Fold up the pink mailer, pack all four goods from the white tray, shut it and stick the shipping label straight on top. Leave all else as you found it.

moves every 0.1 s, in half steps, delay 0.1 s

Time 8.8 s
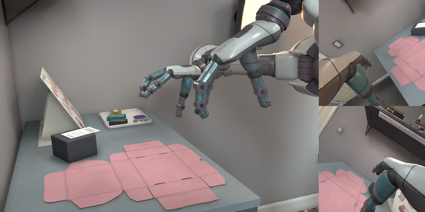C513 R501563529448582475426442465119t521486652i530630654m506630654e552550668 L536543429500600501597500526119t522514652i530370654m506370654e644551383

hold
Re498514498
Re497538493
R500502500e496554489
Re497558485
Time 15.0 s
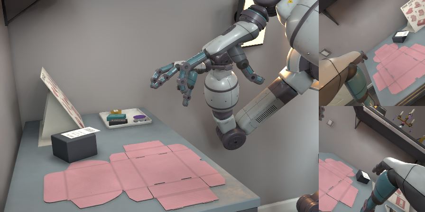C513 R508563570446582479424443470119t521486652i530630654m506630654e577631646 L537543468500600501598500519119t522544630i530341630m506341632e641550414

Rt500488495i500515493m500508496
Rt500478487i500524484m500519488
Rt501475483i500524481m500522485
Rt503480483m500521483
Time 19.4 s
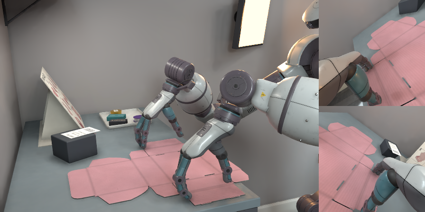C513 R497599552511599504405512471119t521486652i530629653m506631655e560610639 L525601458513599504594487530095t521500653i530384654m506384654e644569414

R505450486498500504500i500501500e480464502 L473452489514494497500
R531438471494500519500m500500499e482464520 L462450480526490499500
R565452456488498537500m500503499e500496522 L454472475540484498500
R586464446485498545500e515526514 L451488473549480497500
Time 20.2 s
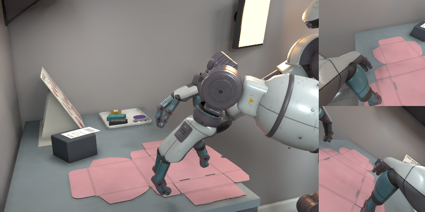C513 R514585539475596493408473471119t521486652i530629653m506630655e560610642 L510591453512588546588469536095t521500653i530384654m506384654e635571418

R585480438485498547500e522540462 L452498477546480499500
R583490434485500547500e520534460 L452498477546480499500
R581500432485500545500e518528460 L454498479548480499500
R578508428488500543500e519526456 L454498479549480497500
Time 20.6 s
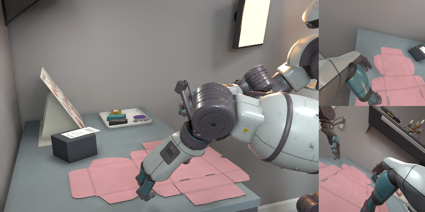C513 R533579524440577481426437477119t521486652i530629653m506630655e564617635 L498589448504562579582453533095t521500653i530384654m506384654e629575423

R574516425488500541500e519526452 L454500479547480497500
R572520423488498539500e519524448 L459510484540482498500
R572522423488498539500e519522448 L469524489530486499500
R561536430488500539500e520520458 L484522494518492500500
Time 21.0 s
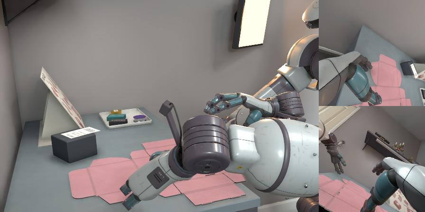C513 R548580508419554475449416484119t521486652i530629653m506630655e568622625 L488588445493532595576440526095t521500653i530384654m506384654e622580428

R550554441488500539500e519520474
R532562459491498533500e517520492 L500500500
R514558477493498525500e512516503
R503538490497500514500
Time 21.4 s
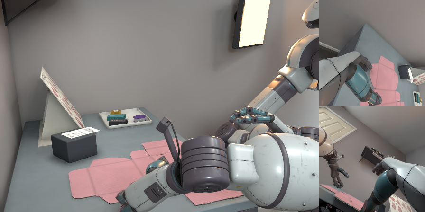C513 R559588496408527471474404492119t521486652i530629653m506630655e572627618 L486590444490524597575438523095t521500653i530384654m506384654e621583429

hold
hold
R500500500
R498500500
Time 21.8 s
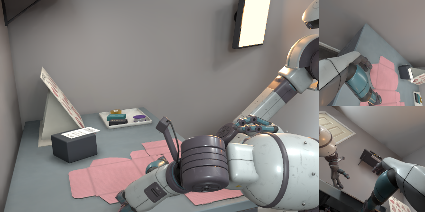C513 R559593495407521471480402494119t521486652i530629653m506630655e573628618 L486590444490524597575438523095t521500653i530384654m506384654e621583429

R479504494
R457506488500498500500e489486505
R447494485e481478504
R447476485e480476498
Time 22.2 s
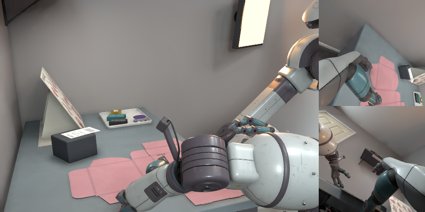C513 R555594493407521471480402494119t521486652i530629653m506630655e572627619 L486590444490524597575438523095t521500653i530384654m506384654e621583429

R465454490e481474494
R486432499e479472490
R496418502e479470488
R498418502e479468486 L500500502
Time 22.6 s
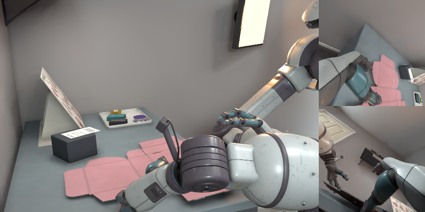C513 R547585491407521470480402493119t521486652i530629653m506630655e568621618 L486590444490524597575438523095t521500653i530384654m506384654e621583429

R496424504e479468486 L492500521
R494430503e481472486 L483502549
R494454501e489482491 L477502566
R498480502e494492497 L477502568500498500500
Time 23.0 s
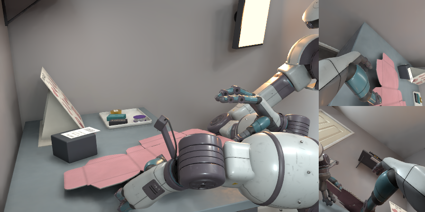C513 R546568492407521470480402493119t521486652i530629653m506630655e564615615 L484591449490524597575438523095t521500653i530384654m506384654e620584430

L480502560
R500504500 L483502551
R504528498 L489500531
R508560499e517526512 L495500512
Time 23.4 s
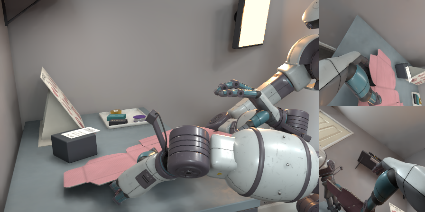C513 R546566492407521470480402493119t521486652i530629653m506630655e563614614 L480591462489524596575438524095t521500653i530384654m506384654e618586432

R512586499e522534516
R512594499e524536519
R507598507500500496500e526538523
R498592516503500490500e523534531
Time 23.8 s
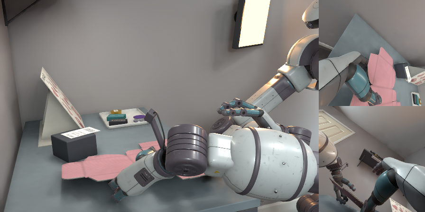C513 R548579492407521470480402493119t521486652i530629653m506630655e567621617 L479591463489524596575438524095t521500653i530384654m506384654e618586433

R479580530506500481500e516524544
R460564542509500473500e508514555
R449552551511500467500e504506563
R449554551511500467500e504504563
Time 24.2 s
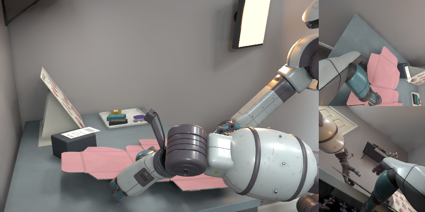C513 R544600497410533471468406490119t521486652i530629653m506630655e571626626 L479591463489524596575438524095t521500653i530384654m506384654e618586433

R458562540509500473500e507506551
R469570525506500483500e512510537
R483564512503500492500e514514522
R494552503e513514509 Li501501500
